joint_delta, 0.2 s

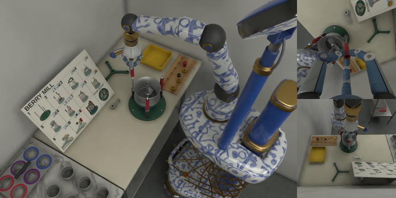R joints -58 18 -41 91 11 74 64, 466 186 273, 3 0 -100, 67 -74 2, 11, tips 0 -12 146, 13 8 146, -12 7 145. Torso joints 557. Base. Camera -158 788 1222, 38 -44 -82, -75 -66 1

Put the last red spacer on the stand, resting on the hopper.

R500501502509501489499489t501513493i479490487m518491490
